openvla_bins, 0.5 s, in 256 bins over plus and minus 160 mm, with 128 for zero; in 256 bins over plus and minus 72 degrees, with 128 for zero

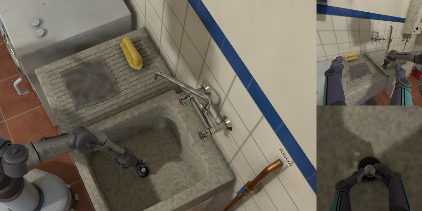R -67 278 1753, 38 43 82, -6 90 -44, 12, tips 0 -12 96, 8 12 97, -8 12 97. L -631 -154 1387, 99 4 11, 0 93 -36, 83, tips 0 50 96, 8 -49 97, -8 -49 97. Camera 1738, 5 -42 -91

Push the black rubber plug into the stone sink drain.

128 130 131 127 128 128 50 128 115 133 128 139 132 128 139 132 128 128 128 128 128 128 255 128 128 128 128 128 128 128 128 128
